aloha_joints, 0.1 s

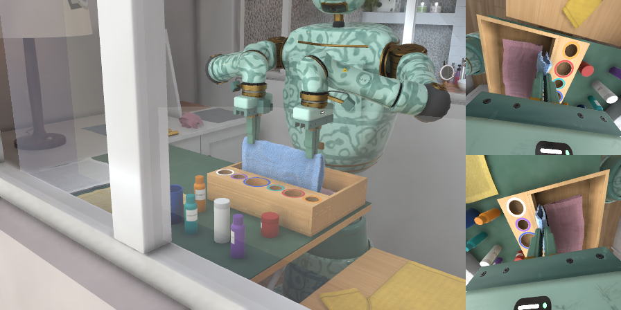R joints 89 4 -75 75 125 -128 23, 504 16 170, 0 0 -100, -100 0 0, 6. L joints 81 38 -64 96 131 -137 15, 504 205 169, -1 0 -100, 100 -1 -1, 4. Torso joints 346. Base. Camera 1484 823 517, -71 -64 -30, -67 74 1
[1.417, 0.655, -1.122, 1.668, 2.291, -2.391, 0.267, 0.04, 1.560, 0.074, -1.311, 1.301, 2.177, -2.226, 0.409, 0.05, 0.346, 0.000, 0.000, 0.000]

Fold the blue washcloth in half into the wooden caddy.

[1.383, 0.652, -1.110, 1.669, 2.249, -2.374, 0.247, 0.00, 1.536, 0.072, -1.310, 1.298, 2.141, -2.210, 0.392, 0.06, 0.347, 0.000, 0.000, 0.000]
